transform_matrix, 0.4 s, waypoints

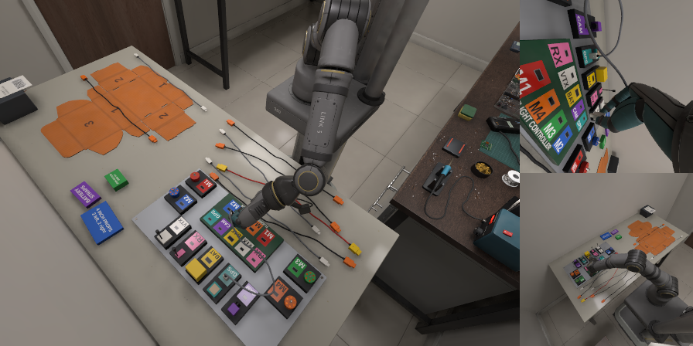R 547 134 93, 6 -65 -75, 100 6 3, 0, tips 13 32 104, 14 48 105, 5 37 53. Base. Camera 747 357 696, -45 -36 -82, -67 74 5
matrix: -0.027 0.998 0.057 0.547 0.755 0.057 -0.654 0.134 -0.656 0.025 -0.755 0.093; gripper: 0.000; thumb: 0.013 0.032 0.104; index: 0.014 0.048 0.105; middle: 0.005 0.037 0.053
base: 0.000 0.000 0.000

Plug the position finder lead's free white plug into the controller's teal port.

matrix: 0.018 0.996 0.088 0.580 0.692 0.051 -0.720 0.075 -0.722 0.074 -0.688 0.055; thumb: 0.015 0.049 0.097; index: 0.016 0.031 0.098
